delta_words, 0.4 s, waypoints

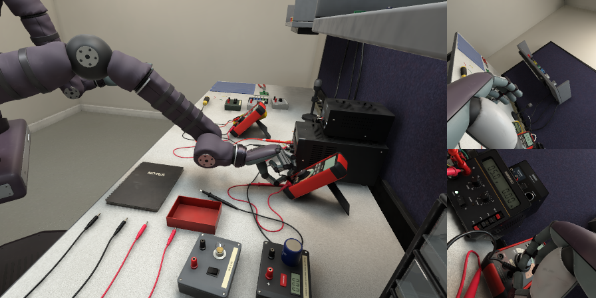R 204 392 561, 72 63 -27, 69 -66 29, 0, tips 18 31 121, 17 52 123, 7 37 65, -9 36 58, -23 36 52. L -318 176 955, 94 -12 -31, -30 6 -95, 114, tips 15 24 137, 21 -109 141, 4 -109 141, -13 -110 136, -28 -111 118. Camera 1206, 2 47 88, 100 -3 0

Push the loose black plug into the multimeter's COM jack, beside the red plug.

R right 2 down 3 away 1 tipnear 3 cw 3t501522489i504479486m500500500r500500500l500500500 L right 0 tipaway 0
